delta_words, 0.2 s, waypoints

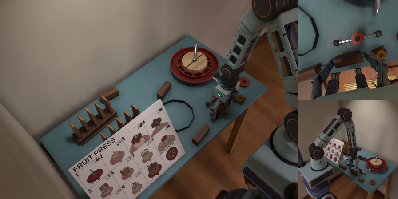R 266 1102 701, 0 100 0, 72 0 69, 112. Base. Camera 1919, -5 82 57, 100 7 0

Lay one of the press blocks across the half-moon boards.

R tipaway 0 B500500500
